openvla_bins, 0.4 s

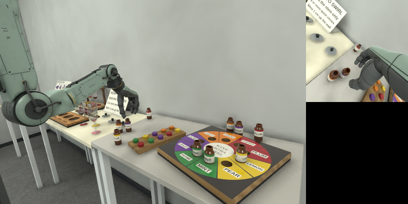R -132 59 918, 9 97 24, 53 -25 81, 59, tips 19 17 149, 31 95 150, 8 95 150, -13 48 79. Base. Camera 384, -8 -97 -24

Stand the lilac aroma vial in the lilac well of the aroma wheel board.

119 137 142 128 123 126 130 128 128 128 128 128 128 128 128 128 128 128 128 128 128 128
